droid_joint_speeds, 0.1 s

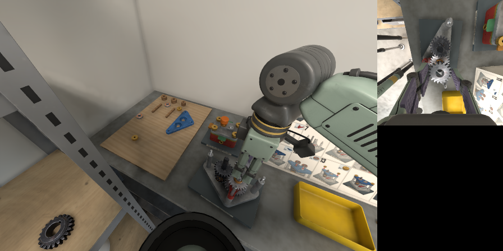R joints 108 107 -50 135 131 -103 -23, 437 -135 161, 0 0 -100, 87 -48 0, 50. Torso joints 619. Base. Head 3 44. Camera 238 4 493, 72 4 -69, 5 -100 0

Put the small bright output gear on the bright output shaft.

[0.00, -0.04, -0.05, 0.08, -0.05, 0.05, 0.04, 0.65, 0.000, 0.000, 0.000, 0.00, 0.00, 0.00]
